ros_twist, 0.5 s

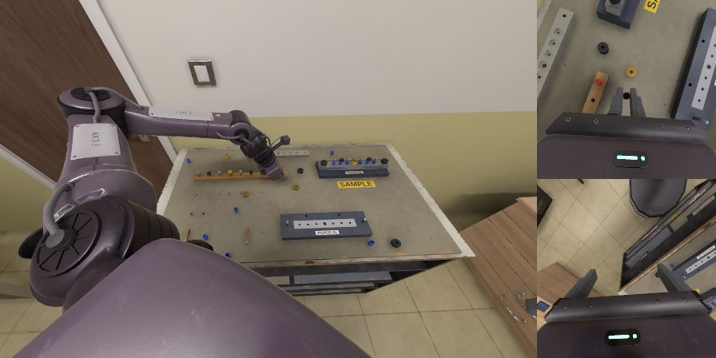R 371 -320 300, 0 0 -100, 0 100 0, 110. L 519 272 96, 40 -30 -87, -60 -80 0, 11. Base. Head 36 50. Camera 117 46 623, 52 38 -76, 59 -81 0

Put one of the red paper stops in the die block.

right_twist: {linear: {x: 0.000, y: -0.001, z: 0.000}, angular: {x: 0.00, y: 0.00, z: 0.00}}
right_gripper: {position: 0.110}
left_twist: {linear: {x: -0.098, y: -0.229, z: -0.007}, angular: {x: 0.00, y: 0.00, z: 0.00}}
left_gripper: {position: 0.000}
cmd_vel: {linear: {x: 0.000, y: 0.000}, angular: {z: 0.000}}
head: {pan: 0.00, tilt: 0.00}
